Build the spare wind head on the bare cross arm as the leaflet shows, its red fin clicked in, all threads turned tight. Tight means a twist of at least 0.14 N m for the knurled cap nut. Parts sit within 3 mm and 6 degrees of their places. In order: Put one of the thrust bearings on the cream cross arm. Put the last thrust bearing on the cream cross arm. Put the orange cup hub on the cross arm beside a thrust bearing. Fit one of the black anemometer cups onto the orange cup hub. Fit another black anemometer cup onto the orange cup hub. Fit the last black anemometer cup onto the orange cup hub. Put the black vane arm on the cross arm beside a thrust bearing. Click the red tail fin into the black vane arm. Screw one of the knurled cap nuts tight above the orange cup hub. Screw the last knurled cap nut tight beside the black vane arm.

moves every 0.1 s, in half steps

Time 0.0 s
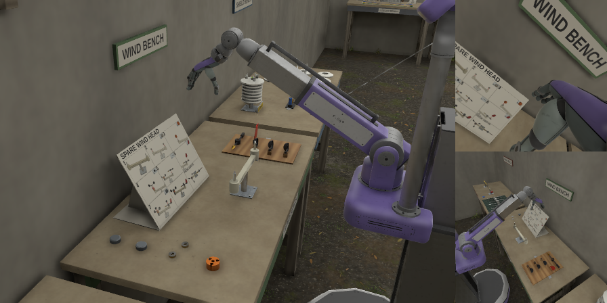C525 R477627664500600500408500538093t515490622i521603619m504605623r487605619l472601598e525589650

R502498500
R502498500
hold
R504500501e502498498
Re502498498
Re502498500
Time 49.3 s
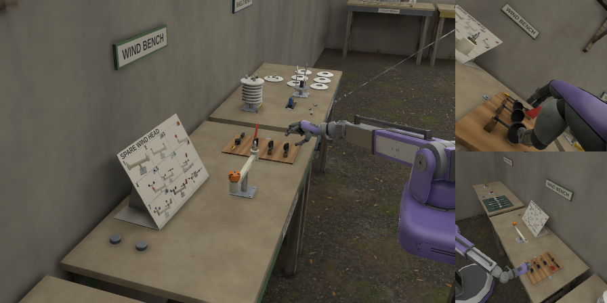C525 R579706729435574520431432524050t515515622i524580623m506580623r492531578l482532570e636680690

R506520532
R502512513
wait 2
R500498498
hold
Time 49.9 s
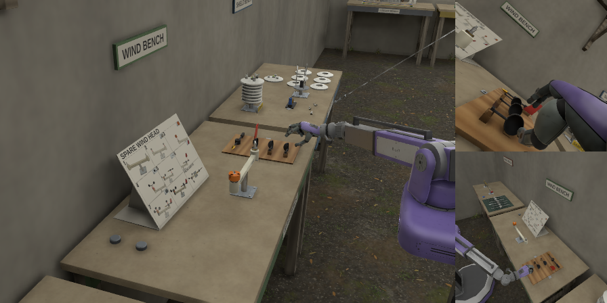C525 R580708731435574521430432524050t515515622i524580623m506580623r492531578l482532570e637683694

hold
hold
R498498498
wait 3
Rt500503500i500499500m500496500
Rt500504500i500495500m500495500
Ri500492500m500495500
Ri500492500m500495500
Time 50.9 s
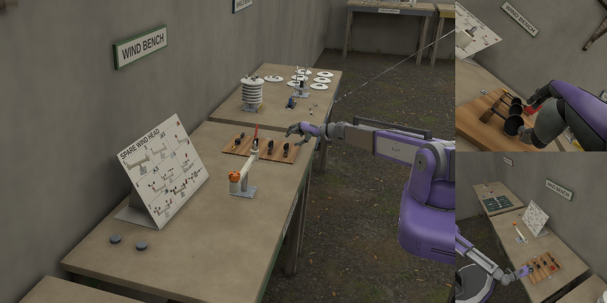C525 R579708731435574521430432524043t515518622i524576623m506576623r492531578l482532570e637683694

Ri500496500m500495500
Rt500501500i500498500
Rt500504500
Rt500501500i500499500
Rt500506499i499497499m500497499r500500498l501500499
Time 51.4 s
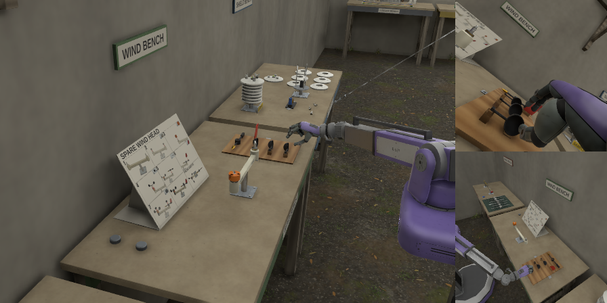C525 R579708731435574521430432524035t515521622i524571623m506571623r492531578l482532570e637683694

Rt500503500i500500499m500501500r500500499l501500500
Rm500501500
Ri500502500l500500501
hold
R498500498t500502500i500502501m500498500
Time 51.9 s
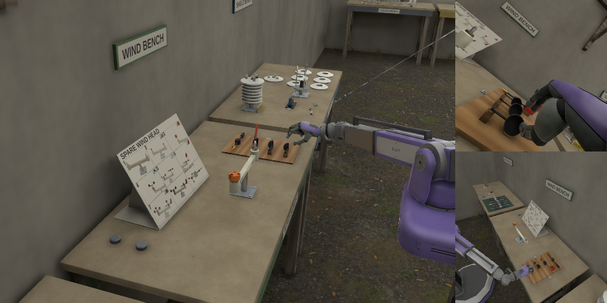C525 R579708731435574521430432524032t515524622i524572623m506571623r492531578l482532570e637683694

R492508500t500506500i500498501m500495500
R483518503i500497500
R477524506500498500500t500505500i500493500m500495500
R474526507t500505500i500492500m500495500
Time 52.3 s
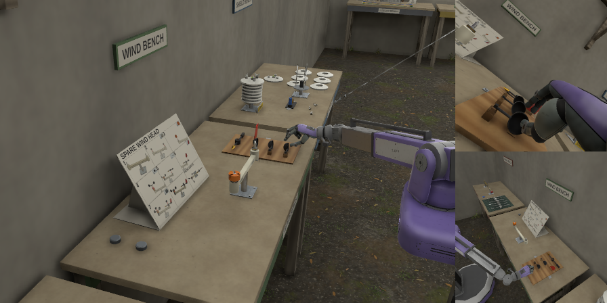C525 R577711732435574520430432524023t515530622i524569623m506566623r492531578l482532570e634686695

R478522506t500505500m500495500
R485516503t500505500i500493499m500495500
R492506500t500505500i500494499m500495500
Rt500504500i500495499m500495500
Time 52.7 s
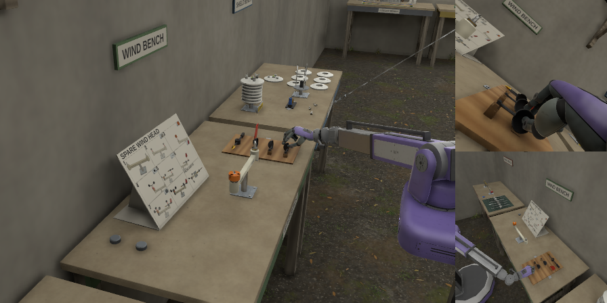C525 R573715733435574520430432523009t515536622i524559622m506559623r492531578l482532570e631689697

Rt500504500i500495499m500495500
Rt500505500i500495499m500495500
Rt500505500i500499500m500495500
R500500500t500503498i499498499m500499499
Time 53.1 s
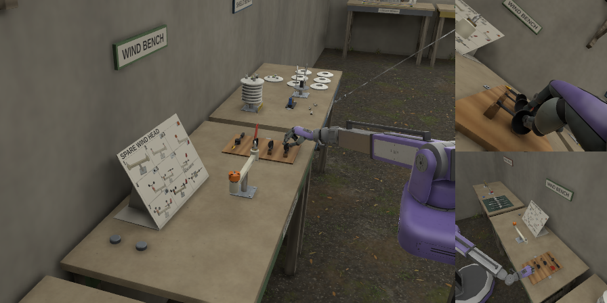C525 R573715733435574520430432523002t515539623i524557622m506554623r492531578l482532570e631689697

Rt501511495i498494498m500496497r500499497l501500498
Rt501514493i498491497m499494496r500499496l502499496
R500498498r500499496
Rt501512495r500499496l502499496
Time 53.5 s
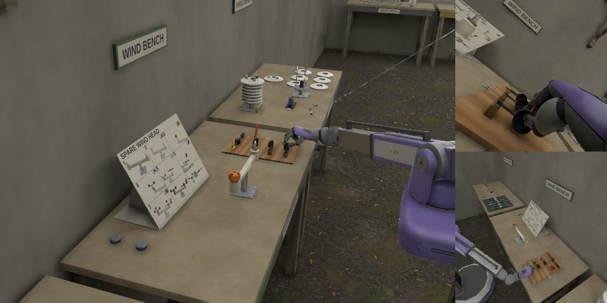C525 R573715733435574520430432524000t515541621i524557621m506553622r492530575l483531566e631689697

Rt501511495r500499496l501499496
Rr500499496
Rr500499496l501499496
Rr500499496l501500496
hold
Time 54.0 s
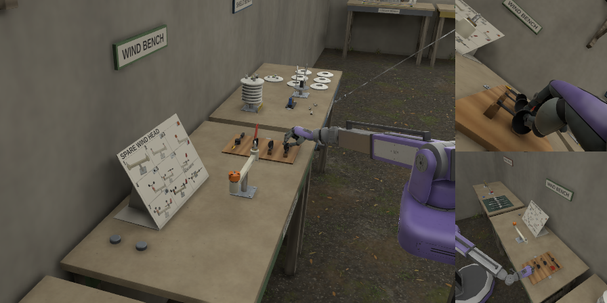C525 R573715733435574520430432524000t515541621i524556621m505553622r492529569l484530560e631689697

Rr500499496
Rr500499496l500501498
R500494498
R500486498
R500480498m500496498r500501498l500500499
